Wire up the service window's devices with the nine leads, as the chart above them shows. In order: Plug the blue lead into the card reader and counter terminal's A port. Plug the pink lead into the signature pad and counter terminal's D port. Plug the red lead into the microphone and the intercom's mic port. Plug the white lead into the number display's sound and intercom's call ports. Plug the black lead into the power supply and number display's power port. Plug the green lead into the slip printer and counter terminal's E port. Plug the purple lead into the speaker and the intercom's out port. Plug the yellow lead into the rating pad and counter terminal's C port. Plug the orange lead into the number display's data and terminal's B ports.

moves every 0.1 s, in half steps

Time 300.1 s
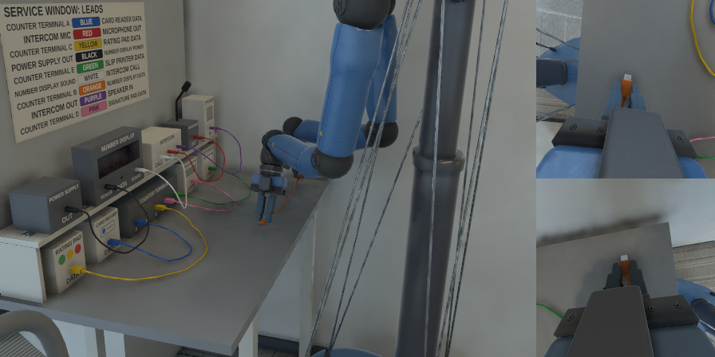C519 R532654714514586549596500472017e585594636 L500654606487591460405500530017e541592558

R500502500e502530499 Le500530500
Re502524499 L500500500e500524500
Le500514502
hold
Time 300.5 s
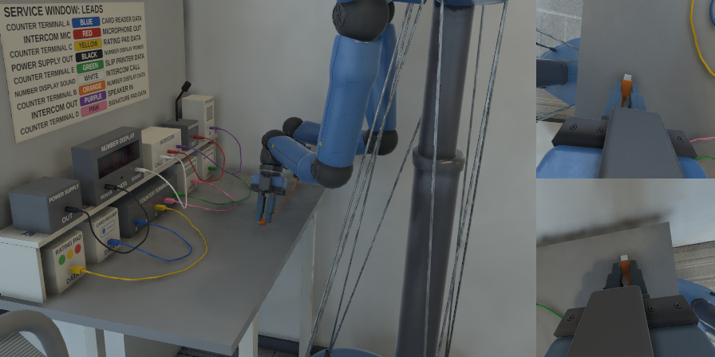C519 R532654714514586548596500472017e586599635 L500654606487591460405500530017e541598557

hold
hold
hold
R500490498 L500490502507504504500
R499476496500498500500 L497476503515508508500
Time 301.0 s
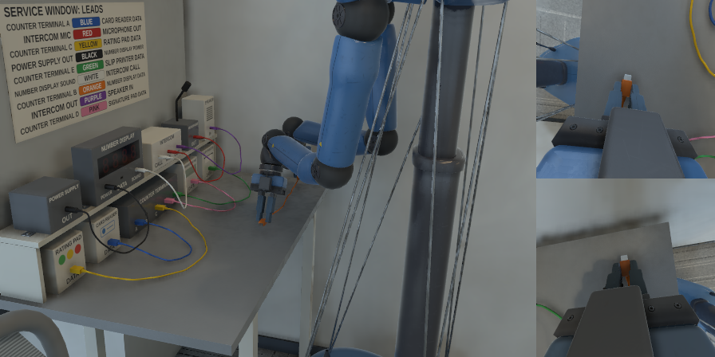C519 R532653714514586549596500472017e586599635 L500653606486591462405498531017e542598556

R490456479500492500500 L489454502520514511500
R478444460498486500500 L480436497518522512500
R463458438498476501500 L470440487506528510500
R450482423496468501500 L462456479494532507500
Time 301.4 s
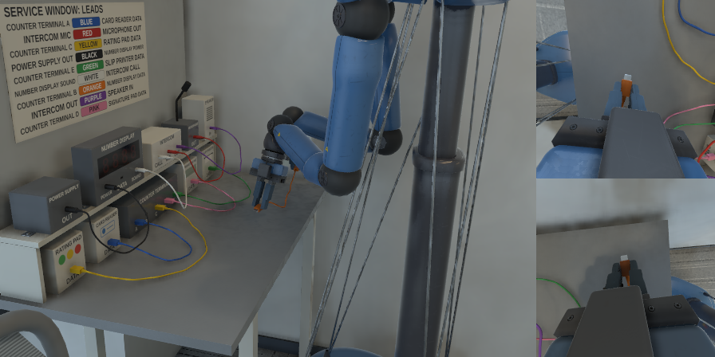C519 R527643705508587549599500483017e590598635 L496642606474593475412487545017e545599549

R444498415494466501500 L457466474489532504500
R442504413494464501500 L457470472487532501500
R443504411494464501500 L457472472488532499500
R443504409494464501500 L459474472488530497500
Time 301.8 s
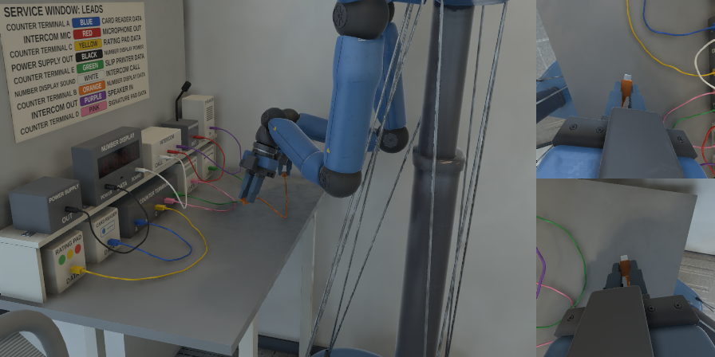C519 R515643687496588547600500510017e594598639 L486635600467591475426491566017e545599547

R443504409494462499500 L460474470489530495500
R445504409494462499500 L459472472489530495500
R443504409494462499500 L459472474491532496500
R443504409494464499500 L457472474495532497500
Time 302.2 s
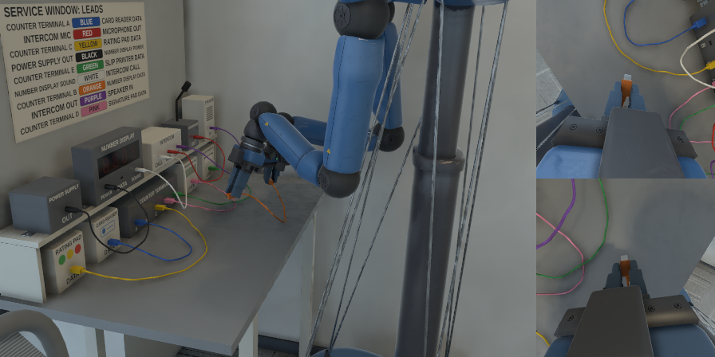C519 R503644667484590541593499537017e591598644 L477629594465590476443499582017e544599547

R444504407494464499500 L457472474498534500500
R444502407494462499500 L458474476500536500500
R445502407495462497500 L458472476500536500500
R445502407495464497500 L458472476500536500500
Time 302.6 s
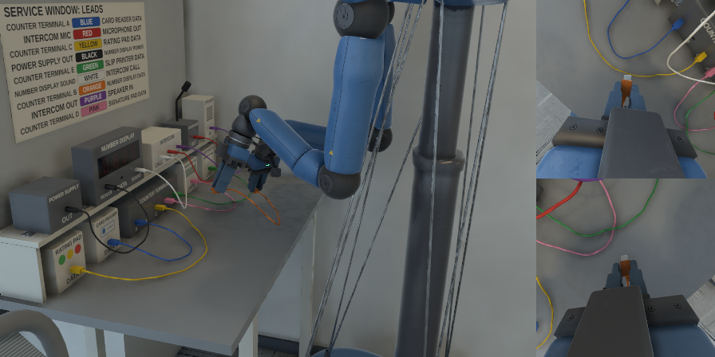C519 R491644647476591533579499561017e582599646 L468623588460591486467500594017e544599545

R444504407495464497500 L458472476500536502500
R445504407495462497500 L460474476500534502500
R445502407495462497500 L460472476500534500500
R445502407495464497500 L458472476500536500500
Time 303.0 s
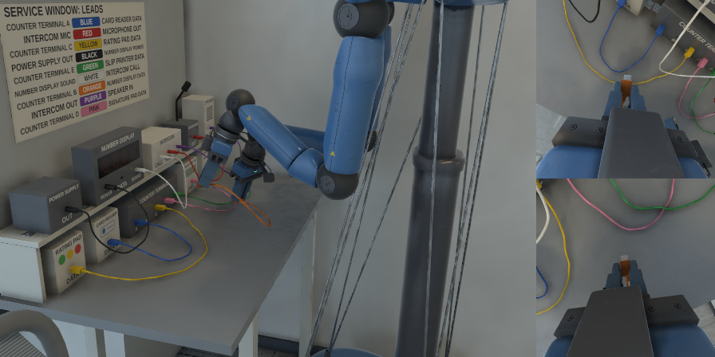C519 R479645627470593522559500580017e570600642 L459617583458591497493500600017e543599544

R447502410497464497500 L458472476500536502500
R445500411497464495500 L458474476500534502500
R434500423497466495500 L449476482498532500500
R419500442497472497500 L438478492498528500500
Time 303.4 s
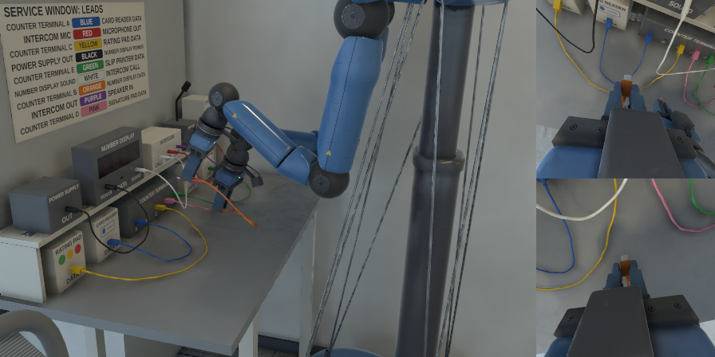C519 R466646608469594513536499593017e556597635 L449611578458591508520500598017e536599545

R405502476498482500500 L429486504500518500500
R398502507500492500500 L425496515
R398506524501498506500 L421504521500502500500
R398510532503500513500 L421510523
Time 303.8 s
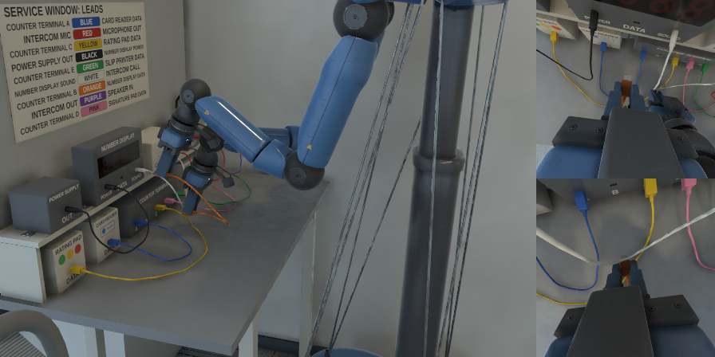C519 R444647607468594510528500596017e538591630 L432610580460591512528500596017e522595549

R404518531505500522500 L425516524
R416524528506500526500 L431522521
R437522522506500520500 L447520516
R456514514503500513500 L462512512
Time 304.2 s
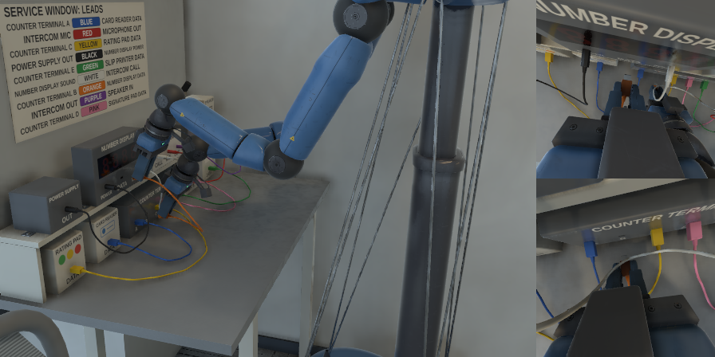C519 R426651612454588513527500596017e528585629 L417614585460591512528500596017e511590553

R471508512 L473506508
R482504508 L482504506
R490502506
hold
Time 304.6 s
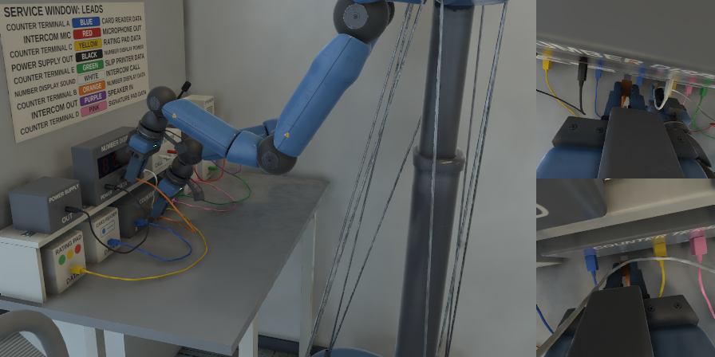C519 R421653614452587514528500596017e524582628 L413616586459591512528500596017e508588554

hold
L500500500
hold
hold
R496496501 L498498501
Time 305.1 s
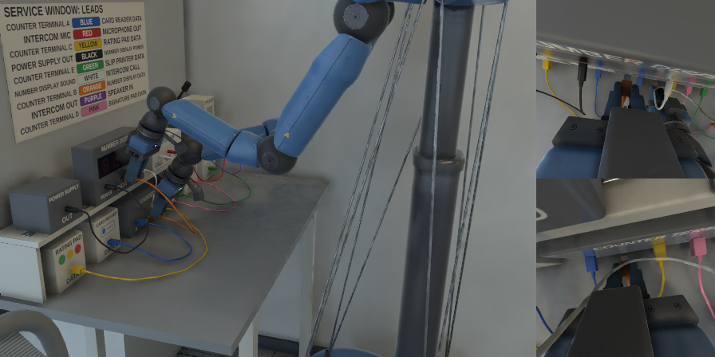C519 R421653614452587514528500596017e524582628 L413616586459591512528500596017e508588554

R491492502 L493498503
R489494504 L491500502
R491498504 L491500502
R487498503 L487498505
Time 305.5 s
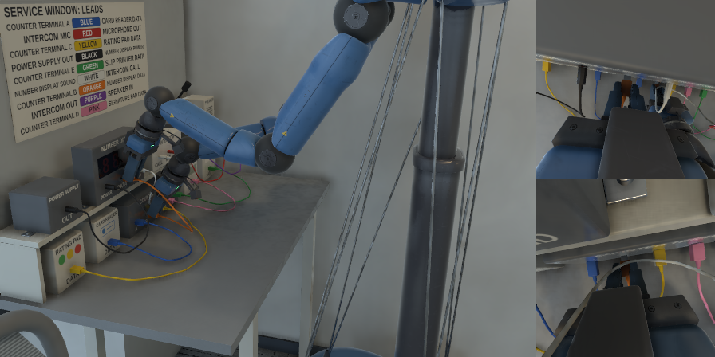C519 R419652615452587514528500596017e522581628 L411616587460591512528500596017e507587554

R485498505 L480498506
L472498508
L463498510
L467498509
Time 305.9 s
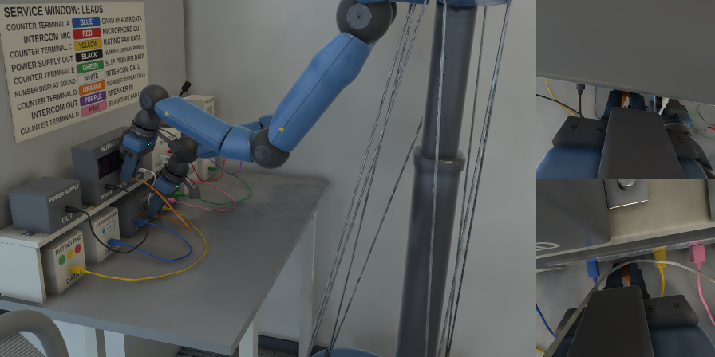C519 R419652615452587514527500596017e520579628 L410616587462592511528500596017e503585556

L474498506
L487498503
R489500502 L500498500
R489500502501500504500 L502498499
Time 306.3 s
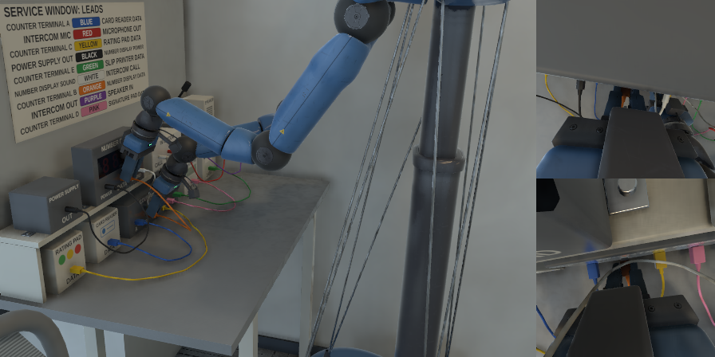C519 R418652615453587514528500596017e520579628 L410616587460591511528500596017e504586555

hold
hold
R485500505
R480500508
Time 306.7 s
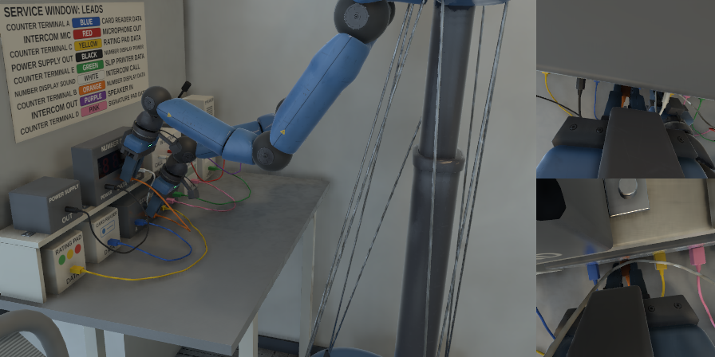C519 R417652615452587514528500596017e519579628 L410616587459591512528500596017e505586555

R476500507
R476498507
R473498508
R478498507
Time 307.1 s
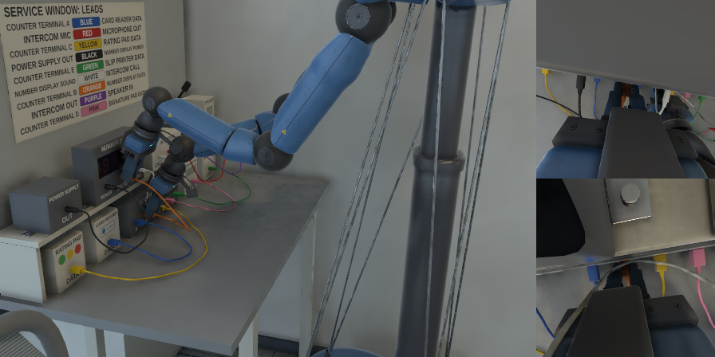C519 R417652615454588514528499596017e517577628 L410616587459591512528500596017e505586555

R489498504
R502498499
R505498497
hold
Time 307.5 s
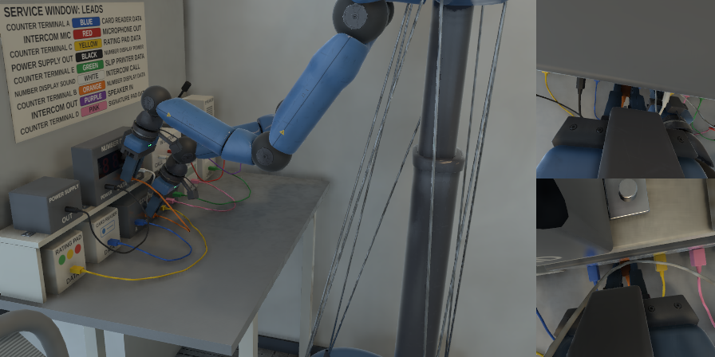C519 R417652615451586514528500596017e520579628 L410616587460591511528500596017e505586555

hold
R502498499500500500512 L498498500501500502512
hold
hold
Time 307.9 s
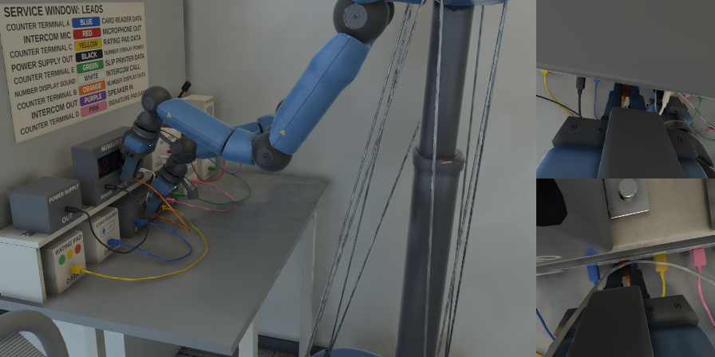C519 R417652615451586514528500596021e520579628 L410616587460591512528500596017e505587555

hold
hold
L500500500
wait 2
R517480496 L517480496
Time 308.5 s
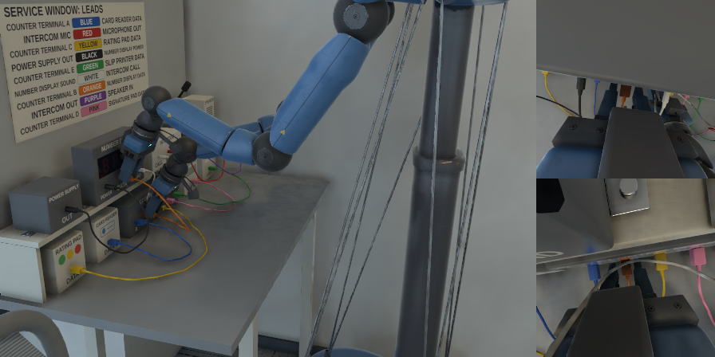C519 R417652615451586514528500596029e520579628 L409615587459591512528500596029e505587555

R539460491 L535462490
R567460485 L540462489
R589468480 L537472490
R597476479 L533482491
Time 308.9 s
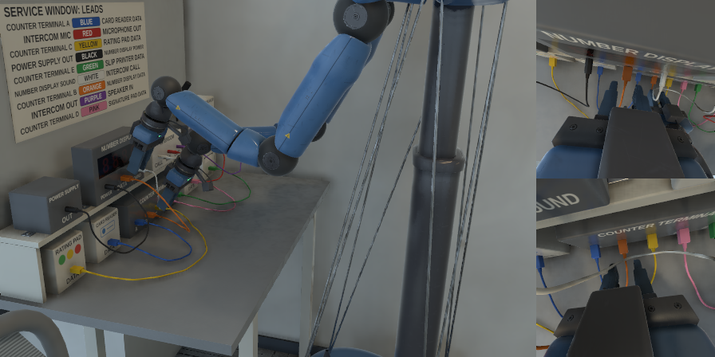C519 R430644612451586514528500596029e535589630 L417608585459590512528500596029e509589554

R599480480 L528486492
R599482482 L527488492
R598480486 L529486490
R593472499 L534486487500500502500
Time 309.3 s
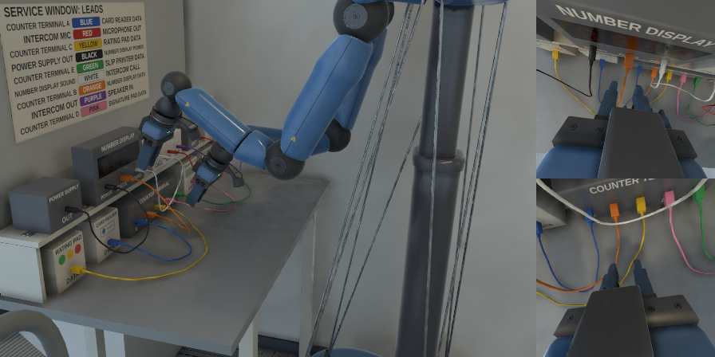C519 R452639608451586514528500596029e553596633 L423605583459590512528500596029e513591552

R588462518501500502500 L537484482499500504500
R568452544501500504500 L538484478501498506500
R546448566501500504500 L538484476503498507500
R529446579503498505500 L535486473502498509500
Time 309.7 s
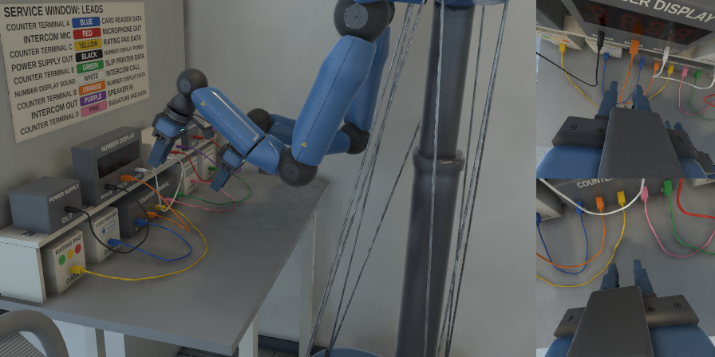C519 R467629616448584514527501596029e567599640 L432602579455588513527500596029e521594549

R522444583503498505500 L531488472502498509500
R519444585503498505500 L531488472502498509500
R517444584503498507500 L533488473502498509500
R517444586503500507500 L535488473504498509500
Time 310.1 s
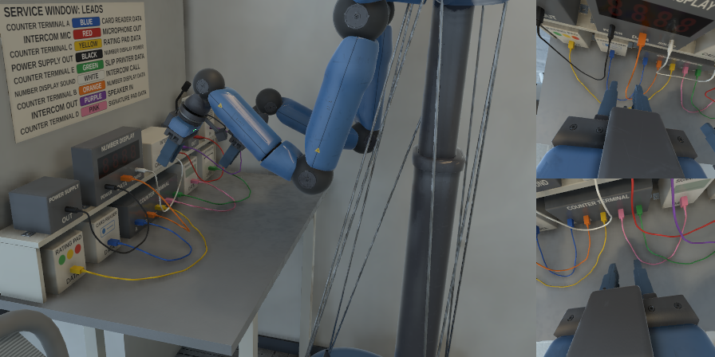C519 R471617635444582514525501597029e575600644 L439599572449585513526500597029e530597545

R517444584503500505500 L535486473504498509500
R517442584503500505500 L533486473502498511500
R518444582503498507500 L531488472502498511500
R516444582503498507500 L531488472502498509500
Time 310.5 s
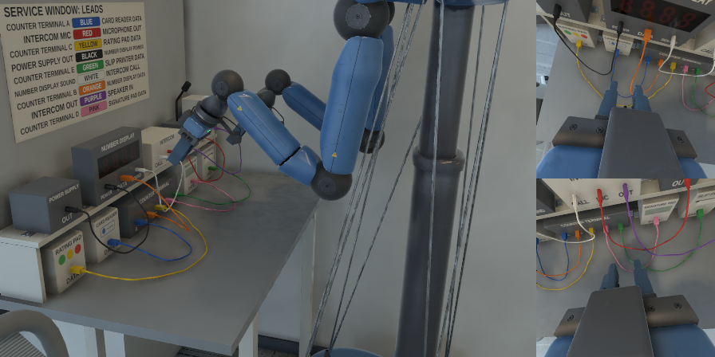C519 R475604653440579514524501597029e578600644 L446596566442580515524500597029e540599542

R517446578503500505540 L531486474502498509540
R514456565503500505540 L527490480501498506540
R509468549501500504540 L520492486501500504540
R504482528501500502540 L510496492501500502540
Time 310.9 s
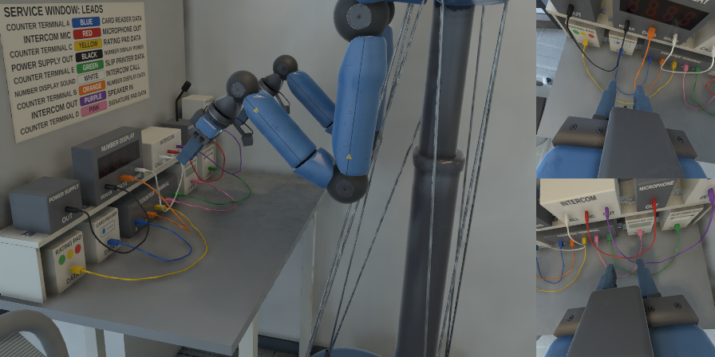C519 R478595667437577514523500597045e575600644 L452594562438577515524500597040e548600539

L503498497500500502530
R500500500
hold
hold
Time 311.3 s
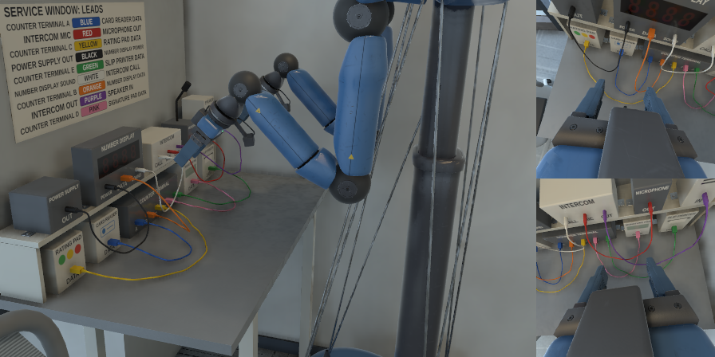C519 R478594668437576515523500597070e575600644 L452594561437576515524500597070e549600539

hold
hold
hold
hold
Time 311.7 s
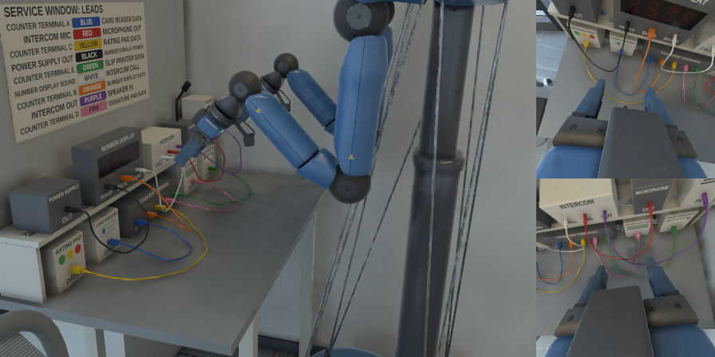C519 R478594668437576515523500597070e575600644 L452594561437576515524500597070e549600539

hold
L500500500
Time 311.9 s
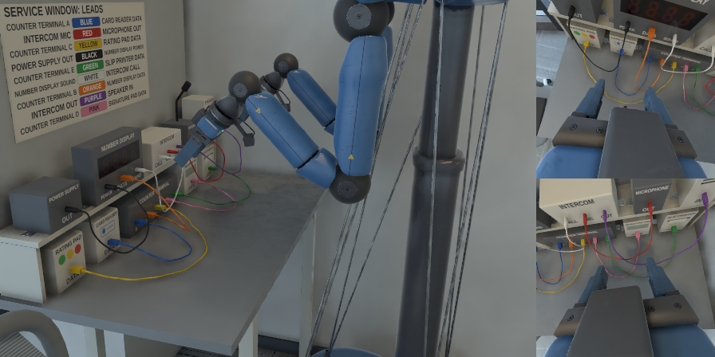C519 R478594668437576515523500597070e575600644 L452594561437576515524500597070e549600539

done
